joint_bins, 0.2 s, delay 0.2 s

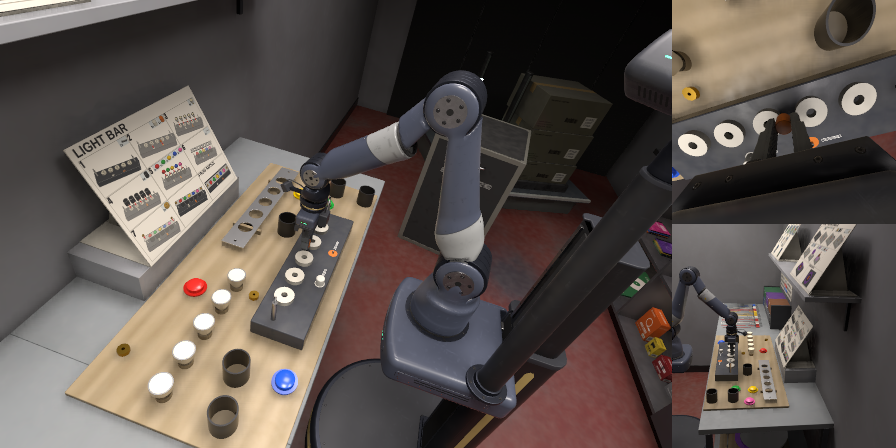R joints 9 28 102 0 49 -8, 439 -57 103, 0 0 -100, -1 -100 0, 21. Torso joints 538. Base. Camera 266 674 795, 11 -77 -63, -95 -28 17

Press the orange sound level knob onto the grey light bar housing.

137 121 141 128 122 119 1 128 128 128 128
